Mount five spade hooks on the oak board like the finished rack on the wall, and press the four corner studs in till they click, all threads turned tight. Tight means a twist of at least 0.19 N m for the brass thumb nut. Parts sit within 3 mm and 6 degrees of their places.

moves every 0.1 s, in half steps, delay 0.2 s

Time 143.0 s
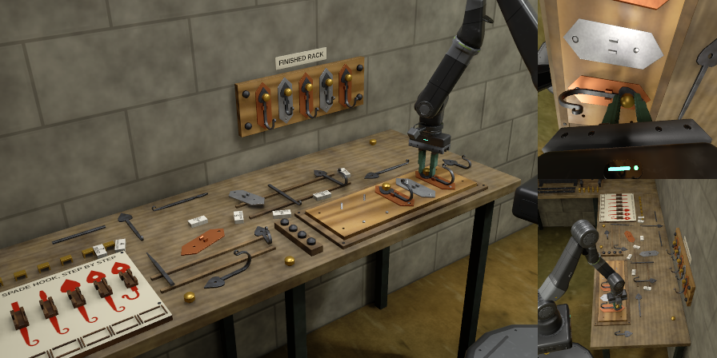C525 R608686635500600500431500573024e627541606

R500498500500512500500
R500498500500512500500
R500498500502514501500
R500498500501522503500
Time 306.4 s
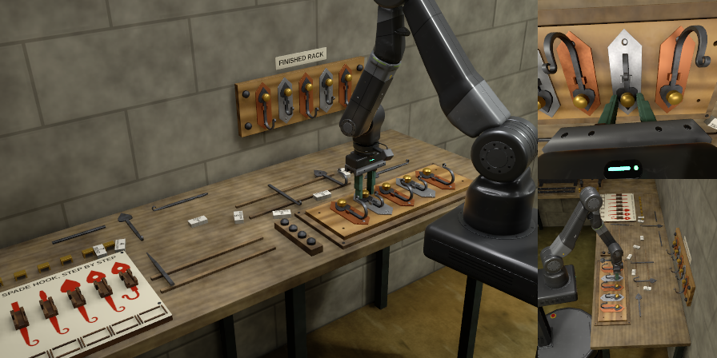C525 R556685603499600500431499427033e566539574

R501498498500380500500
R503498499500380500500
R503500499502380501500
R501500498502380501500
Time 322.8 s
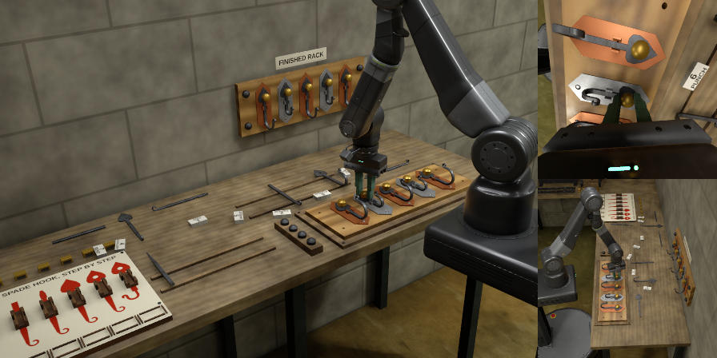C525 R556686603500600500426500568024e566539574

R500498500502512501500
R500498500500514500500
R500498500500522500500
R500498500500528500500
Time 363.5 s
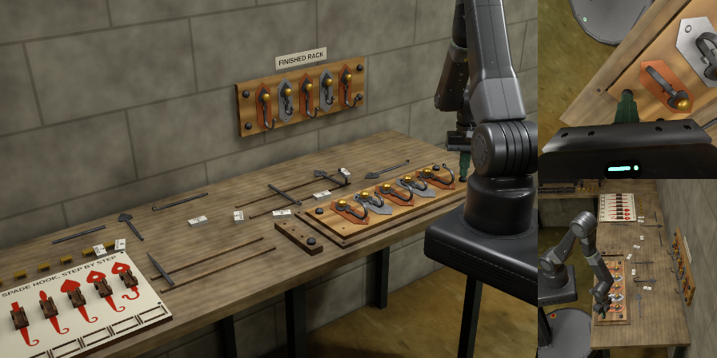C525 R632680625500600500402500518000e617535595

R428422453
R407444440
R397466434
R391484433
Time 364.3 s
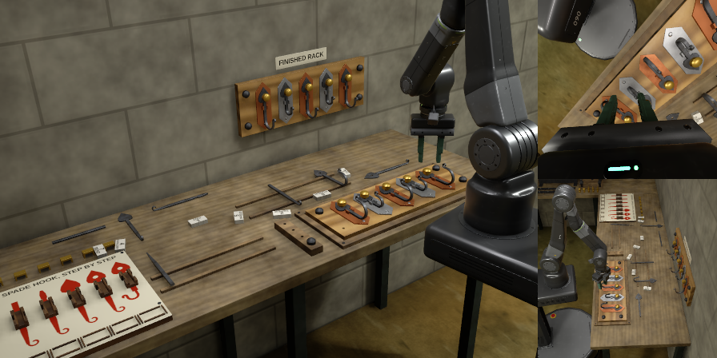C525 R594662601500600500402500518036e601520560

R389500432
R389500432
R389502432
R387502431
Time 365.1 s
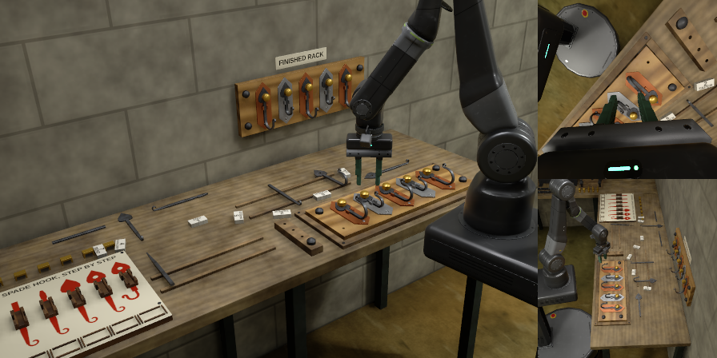C525 R547662572500600501402500519036e582522543

R391514433
R394530435
R403546440
R429560459
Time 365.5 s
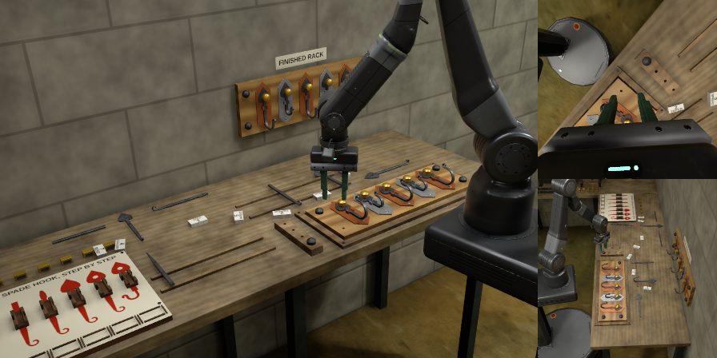C525 R524665557500600501402500519036e568528536

R458566477
R482554490
R495534497
R500516500
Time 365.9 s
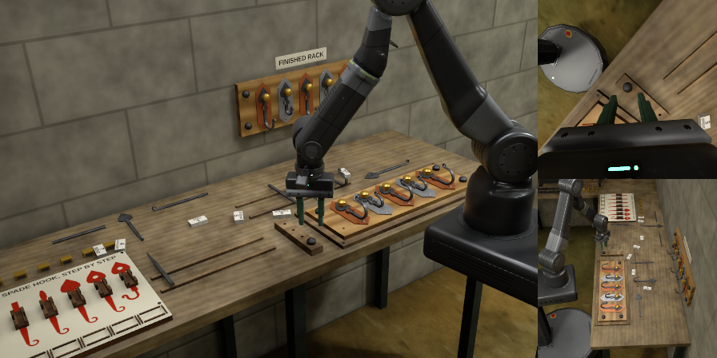C525 R513678551500600500402500519036e554537533

hold
hold
hold
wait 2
R504498500
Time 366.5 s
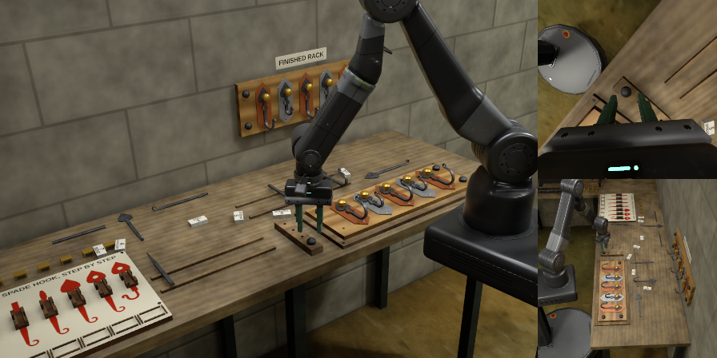C525 R513680551500600500402500519036e552539533

R506498501
hold
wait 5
R502506501
R503514499
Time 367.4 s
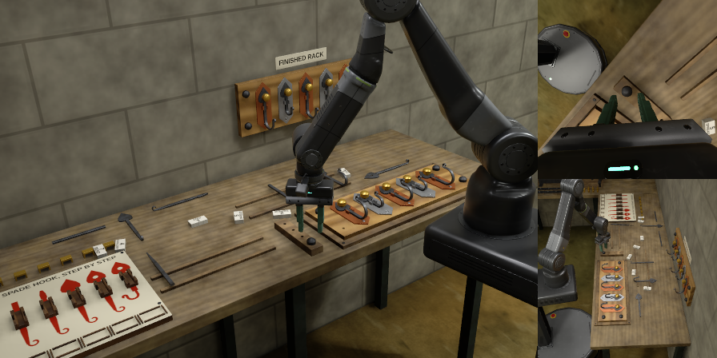C525 R514680551500600500402500519036e552538533

R503522499
R503526499
R503526499
R503520499
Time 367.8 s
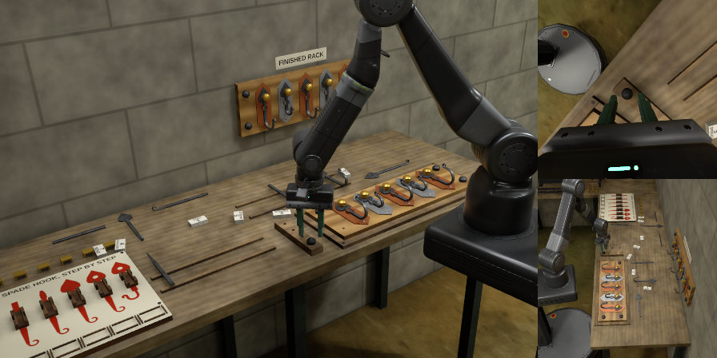C525 R514684550500600500402500519036e549541533

R503512499
R502506501
R502504501
hold
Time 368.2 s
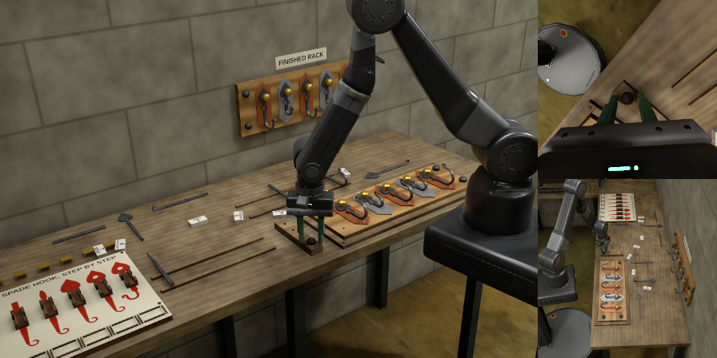C525 R514688550500600500402500519036e546544533

hold
R503498499500500500464
hold
hold
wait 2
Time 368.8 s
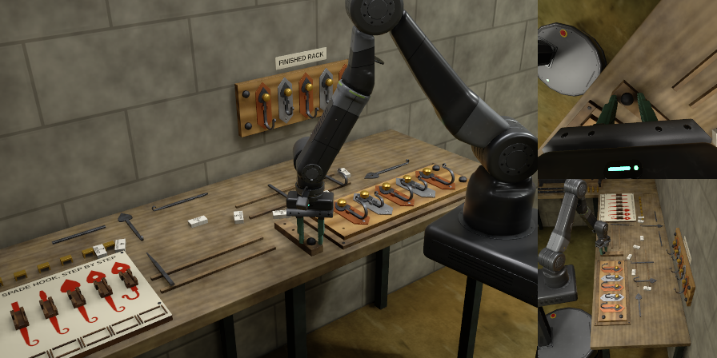C525 R514688550500600500402500519028e546544533

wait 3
R503484499
R504468502
R517448511
R537438525
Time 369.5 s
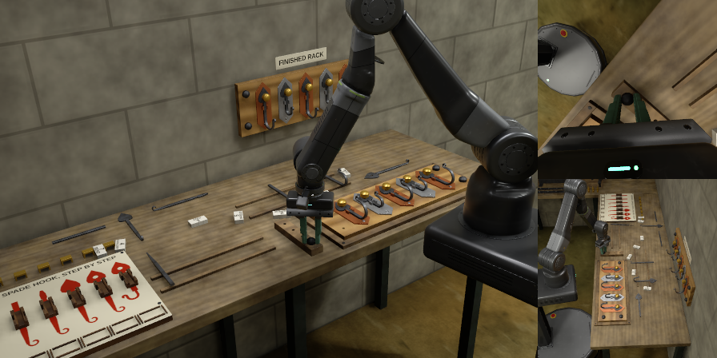C525 R514686550500600500402500519021e548542533

R570452547
R594480565
R589506563
R568520547
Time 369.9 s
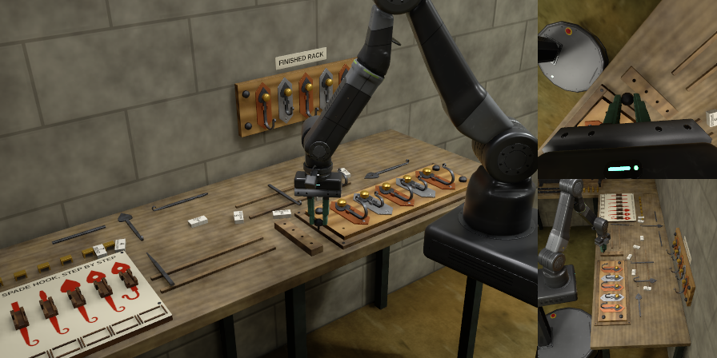C525 R524676558499600500402500519021e560533540

R537526525
R514524508
R504514500
hold
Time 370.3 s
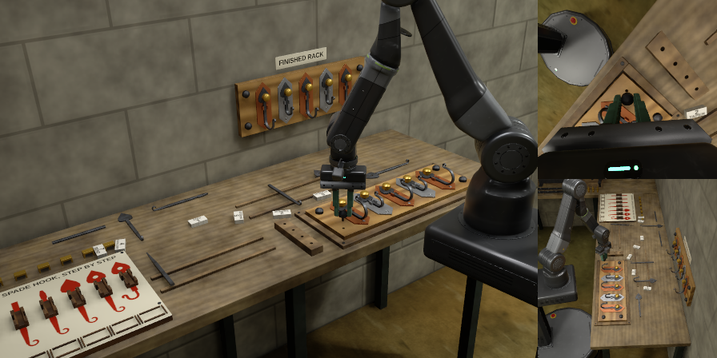C525 R536680566500600500402500519021e559535545

hold
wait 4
R500500500
R498504499
R500506500
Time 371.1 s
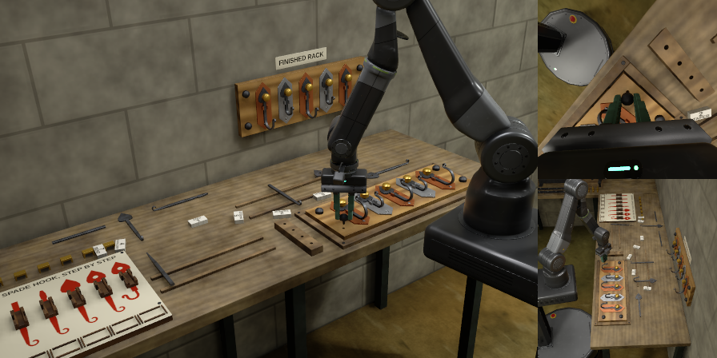C525 R536681566500600500402500519021e558535545

R501508498
R503508499
R503510499
R502510501
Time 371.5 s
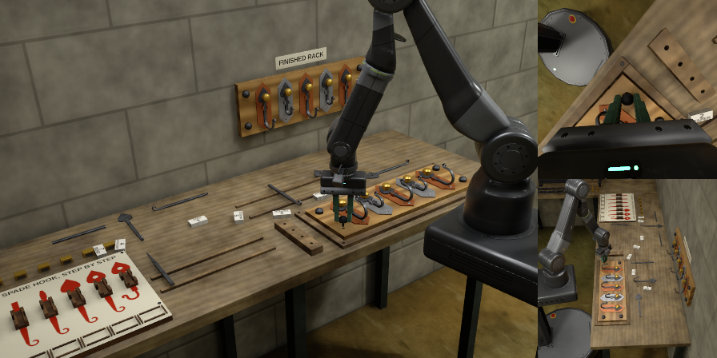C525 R536683566500600500402500519021e556537545

R502510501
R502510501
R503508499
R503508499
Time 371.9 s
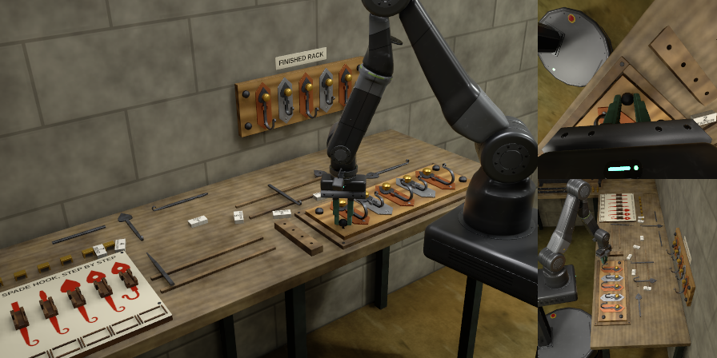C525 R536686566500600500402500519021e554538546

R503510499
R500508500
hold
R503500499
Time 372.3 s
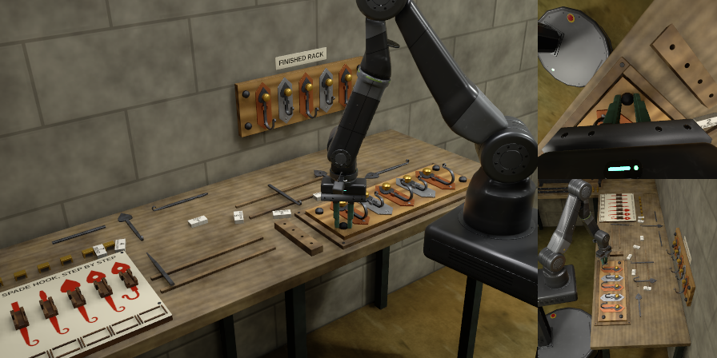C525 R536688566500600500402500519021e552540546

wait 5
R500500500500500500510
R500500500500500500508
hold
hold
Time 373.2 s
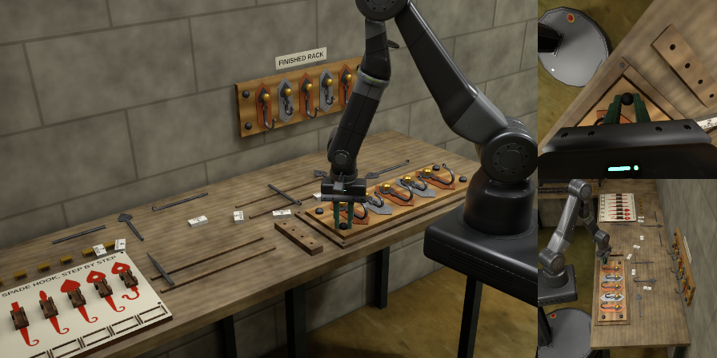C525 R536688566500600500402500519021e552540546

R502496501
R503490499
R503482499
R503480499
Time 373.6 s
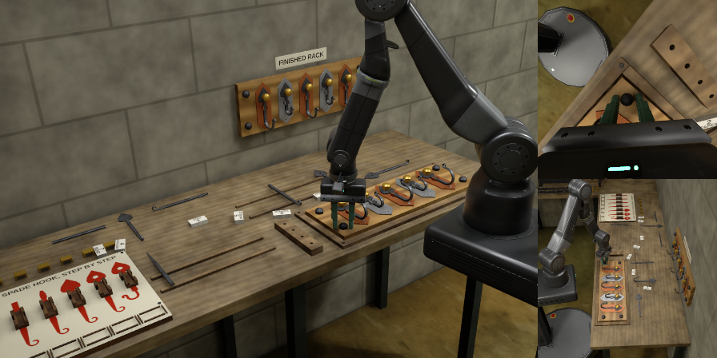C525 R536687566500600500402500519029e552539546

R502482501
R502490501
hold
hold
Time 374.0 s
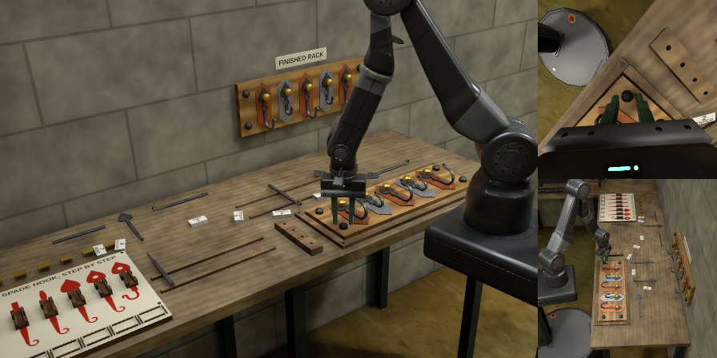C525 R536684566500600500402500519029e556537545

R503500499500500500471
hold
hold
hold
hold
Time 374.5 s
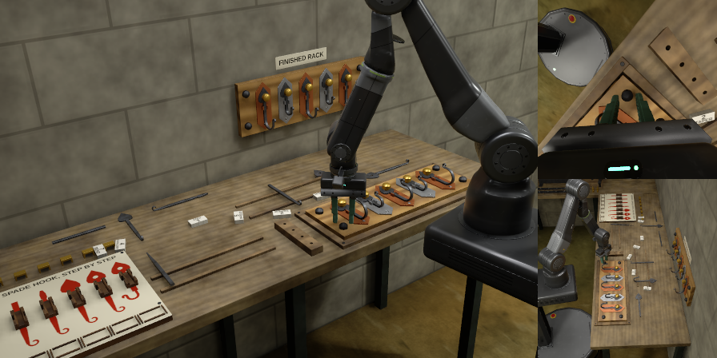C525 R536684566500600500402500519012e555537545

hold
R502500501
R502504501
R503508499
R503510499
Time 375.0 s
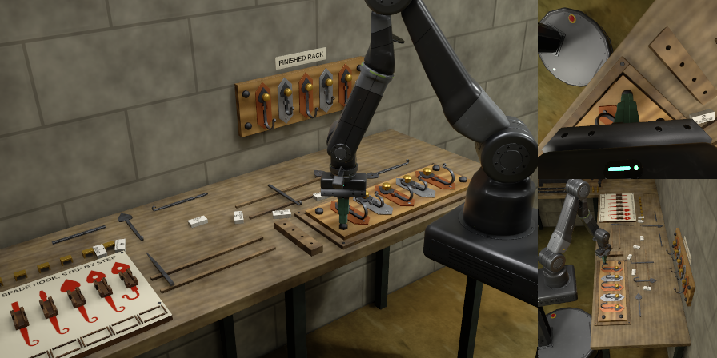C525 R536684566500600500402500519000e555537546

R503512499
R502516501
R502518501
hold
